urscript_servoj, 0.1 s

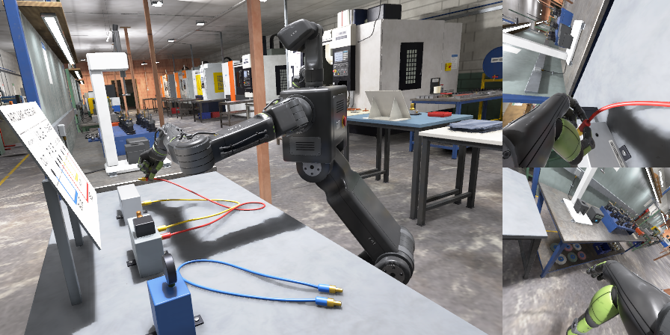R joints 2 66 55 130 -95 116 -159, 288 -422 255, 0 0 -100, 100 0 0, 96, tips 15 -12 123, 21 106 124, 4 106 125, -13 107 122, -28 104 102. L joints 67 60 -68 106 47 -60 2, 567 308 96, 31 41 -86, -79 61 0, 2, tips 18 -35 106, 18 -58 108, 6 -45 63, -10 -43 56, -22 -42 50. Torso joints 404. Base. Camera -306 1155 420, 45 -86 -25, -89 -44 -7
servoj([0.0435, 1.1474, 0.9530, 2.2680, -1.6547, 2.0216, -2.7667]) # right
rq_move(0) # right
set_thumb([0.015, -0.012, 0.123]) # right
set_index([0.021, 0.106, 0.124]) # right
set_middle([0.004, 0.106, 0.125]) # right
set_ring([-0.013, 0.107, 0.122]) # right
set_little([-0.028, 0.104, 0.102]) # right
servoj([1.1634, 1.0554, -1.1789, 1.8433, 0.8257, -1.0388, 0.0397]) # left
rq_move(251) # left
set_thumb([0.018, -0.035, 0.106]) # left
set_index([0.018, -0.058, 0.108]) # left
set_middle([0.006, -0.045, 0.063]) # left
set_ring([-0.010, -0.043, 0.056]) # left
set_little([-0.022, -0.042, 0.050]) # left
set_torso([0.404])
set_base([0.000, 0.000, 0.0000])

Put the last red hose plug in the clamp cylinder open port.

servoj([1.1338, 1.0546, -1.1830, 1.8120, 0.8511, -0.9908, 0.0174]) # left
rq_move(255) # left
set_thumb([0.020, -0.054, 0.094]) # left
set_index([0.023, -0.039, 0.094]) # left
set_ring([-0.011, -0.042, 0.056]) # left
